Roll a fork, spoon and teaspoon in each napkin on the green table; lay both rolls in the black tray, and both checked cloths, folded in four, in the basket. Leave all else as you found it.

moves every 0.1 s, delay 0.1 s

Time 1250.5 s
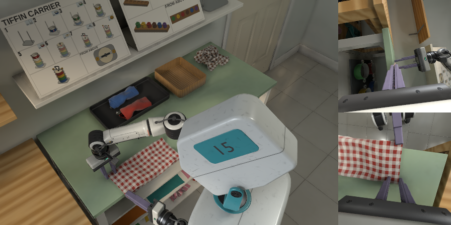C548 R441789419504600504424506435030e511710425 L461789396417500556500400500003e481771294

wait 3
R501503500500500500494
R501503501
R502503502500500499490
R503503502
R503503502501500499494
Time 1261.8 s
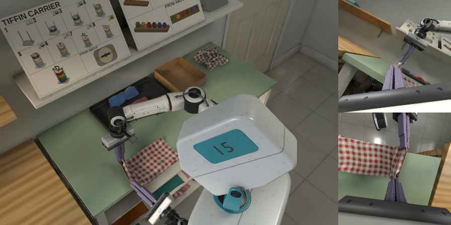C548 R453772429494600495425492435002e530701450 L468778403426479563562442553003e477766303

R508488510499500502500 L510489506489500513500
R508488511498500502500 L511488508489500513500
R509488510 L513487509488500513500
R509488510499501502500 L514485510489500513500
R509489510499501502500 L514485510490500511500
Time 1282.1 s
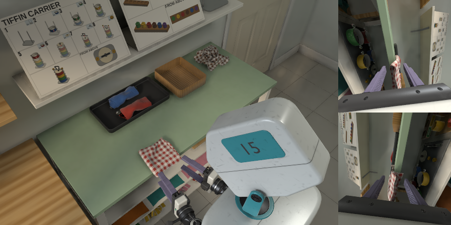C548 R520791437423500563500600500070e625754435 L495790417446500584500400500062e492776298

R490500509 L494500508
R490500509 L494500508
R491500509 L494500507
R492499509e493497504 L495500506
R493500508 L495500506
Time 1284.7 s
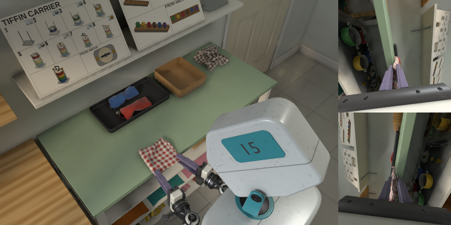C548 R515789443423500564500600500022e621753437 L491789422446500584500400500013e490775301

R500500500500500500491 L500500500500500500494
hold
R500499500500500500497 L500500500500500500503
hold
R500500500500500500503
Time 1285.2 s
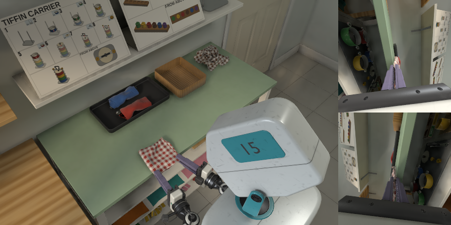C548 R515789443423500564500600500009e621753437 L491789422446500584500400500006e490775301

R500500500500500500496 L500500500500500500495
hold
hold
hold
hold
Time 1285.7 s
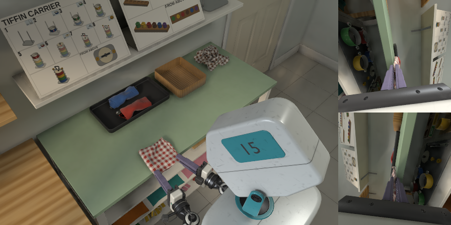C548 R515789443423500564500600500005e622753437 L491789422446500584500400500005e490775301

hold
hold
hold
R500500500500500500490
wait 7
R499498501 L499497501
R498496501499500499500 L498495501e495497502
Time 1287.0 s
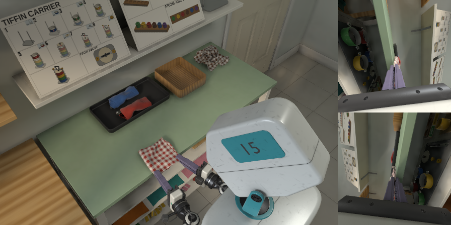C548 R515789443423500564500600500005e622753437 L491789422446500584500400500004e490775301

R497492502498500498500 L496492502498500499500
R495489503498500498500 L495490503497500498500
R494486504497500498500 L494486503497500497500
R493484504496500497500 L493482504498500497500
R492481503496500496500 L492481503496500496500
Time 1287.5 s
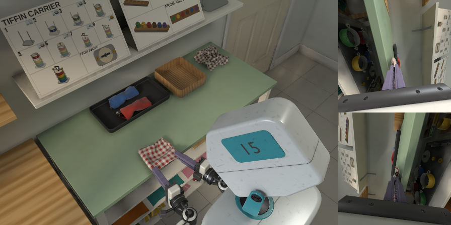C548 R512783444423506563504600496005e622750439 L488783424446506584496400504004e487774302

R491480502496499496500 L491480502496500496500
R490477502495499496500e496485510 L490477501495499496500
R489475501495499496500e493484511 L489475500495499495500
R488474501494499495500 L488473499494498495500
R487473500494499494500 L488473498494498495500
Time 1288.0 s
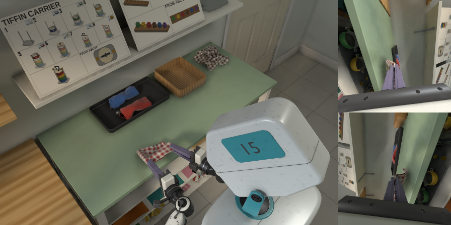C548 R507770445423517561512598487005e620743444 L483770424446518583488402513004e482770304

R487471498494499494500 L488472498494498494500e487487513
R487471496494499495500 L488471496494498495500
R487472494494498495500 L488471492495499495500
R487472490495498495500 L488471488495498495500
R486471486495498496500 L487471485495498495500
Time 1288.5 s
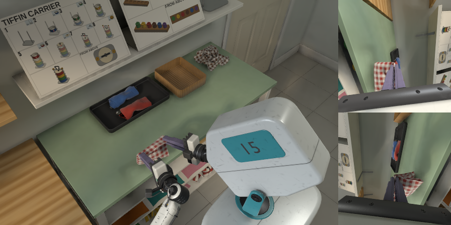C548 R500755443424532556522595477005e613735449 L476755422447532578478405523004e476764310

R485471484495499496500 L487471483495498495500
R485471483495498495500e467482504 L486471481496498496500
R486471483496498495500e468480503 L487471482496498496500
R488474485496499496500 L489474484496498496500
R489479487496499497500 L491478486496498497500
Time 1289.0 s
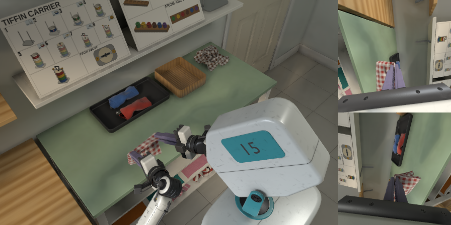C548 R492738434425542551531590470005e597726451 L469738412447542574470410530004e470757314

R492485491498499498500 L493485490497498498500
R495490494499499499500 L495491494
R498495497 L497495497
hold
hold
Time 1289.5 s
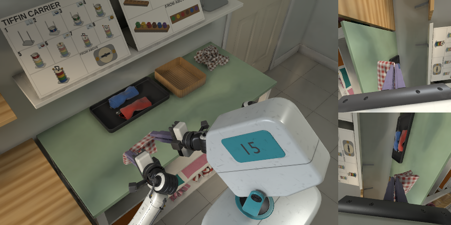C548 R489732431425546548533589468005e589722451 L467732408447546571467411533004e467752317

R500501500499500499500
hold
hold
hold
hold
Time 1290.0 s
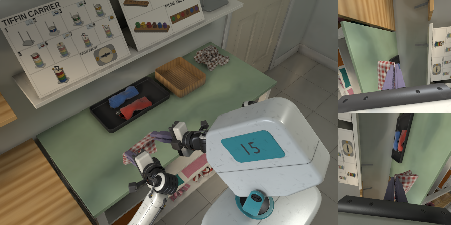C548 R489732431426547548534588467005e588722451 L467732408447546571467411532004e467752317

hold
hold
hold
hold
hold
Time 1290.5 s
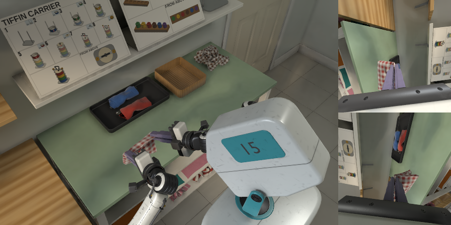C548 R489732431426546548534588467005e588722451 L467732408447546571467411532004e467752317

hold
hold
hold
hold
hold
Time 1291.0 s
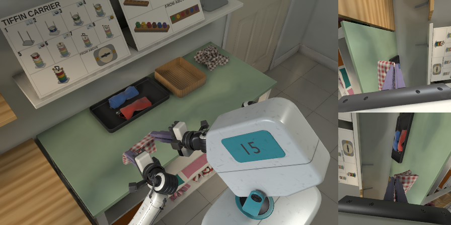C548 R489732431426546548534588467005e588722451 L467732408447546571467411532004e467752317

hold
hold
hold
hold
B500500499
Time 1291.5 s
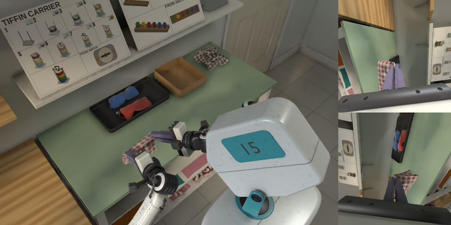C548 R489732431426547548534588467005e588722451 L467732408447546571467411532004e467752317

B501500495
B502500489
B502500481
B503500474
R501499500 L501500501 B504500467
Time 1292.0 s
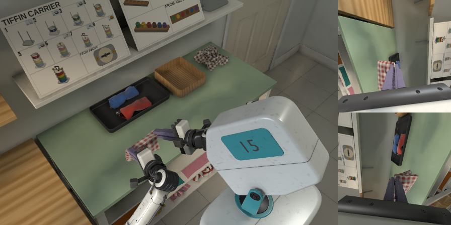C548 R493732435428547551532588466005e592722451 L470732413450546573468411534004e466752321

R501500501 B504500461
B505500455
L501500500 B506500450
B507499444
B507499439
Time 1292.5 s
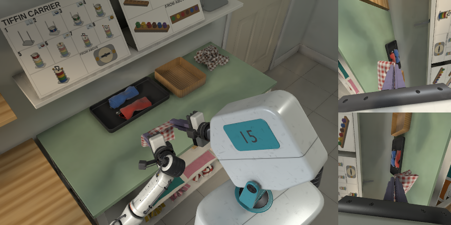C548 R511732449437547563526588461005e610722448 L484732432463546581474411539004e466752340

R501500500 L501500500 B507500434
R501500500 L501500500499501499500 B508500430
B508499427
L500500501500500500500 B509499424
B509499422
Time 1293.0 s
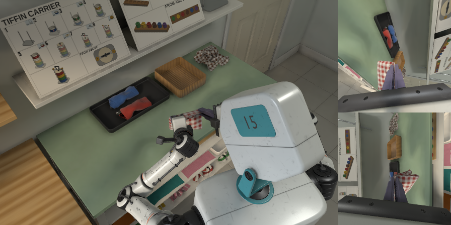C548 R543732465456547577515588455005e638722438 L513733455486547587485412545004e471752371

R500500500500501500500 B509500420
B509500418
B510499417
B510499417
B510499417
